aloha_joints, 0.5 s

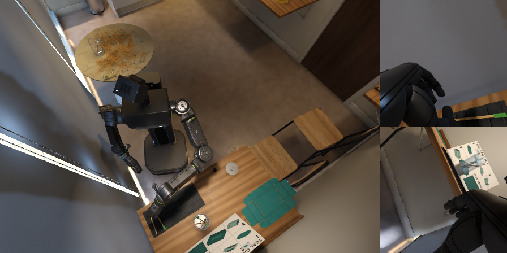R joints -45 24 0 135 -134 34 124, 301 -171 797, 45 4 -89, 56 77 32, 81, tips 13 -10 103, 18 89 104, 3 90 105, -11 90 102, -24 88 86. L joints 75 22 -72 82 64 -52 16, 619 -33 1003, 11 -16 -98, -70 68 -19, 8, tips 14 -25 90, 15 -54 91, 5 -36 62, -8 -34 55, -18 -33 50. Torso joints 725. Base. Camera 676 181 2205, -42 5 -91, 13 99 0
[1.305, 0.378, -1.257, 1.435, 1.121, -0.914, 0.276, 0.10, 0.014, -0.025, 0.090, 0.015, -0.054, 0.091, 0.005, -0.036, 0.062, -0.008, -0.034, 0.055, -0.018, -0.033, 0.050, -0.777, 0.426, 0.003, 2.362, -2.342, 0.601, 2.162, 1.00, 0.013, -0.010, 0.103, 0.018, 0.089, 0.104, 0.003, 0.090, 0.105, -0.011, 0.090, 0.102, -0.024, 0.088, 0.086, 0.725, 0.000, 0.000, 0.000]

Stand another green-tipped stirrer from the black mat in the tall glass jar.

[1.249, 0.252, -1.464, 1.308, 0.951, -0.855, 0.063, 0.10, 0.014, -0.024, 0.090, 0.015, -0.054, 0.091, 0.006, -0.036, 0.062, -0.008, -0.034, 0.055, -0.018, -0.033, 0.050, -0.777, 0.426, 0.005, 2.365, -2.342, 0.603, 2.164, 1.00, 0.013, -0.010, 0.103, 0.018, 0.089, 0.104, 0.003, 0.090, 0.105, -0.011, 0.090, 0.102, -0.024, 0.088, 0.086, 0.724, 0.000, 0.000, 0.000]
